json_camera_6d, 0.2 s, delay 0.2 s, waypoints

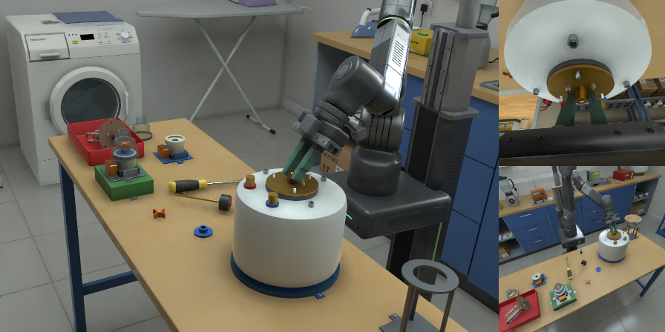R 88 14 1130, -55 83 5, 51 38 -77, 20. Camera 698, 5 -91 -42
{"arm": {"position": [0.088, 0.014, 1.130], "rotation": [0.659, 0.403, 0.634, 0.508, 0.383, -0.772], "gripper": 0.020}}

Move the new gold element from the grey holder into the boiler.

{"arm": {"position": [0.088, 0.014, 1.131], "rotation": [0.659, 0.405, 0.634, 0.508, 0.382, -0.772], "gripper": 0.036}}
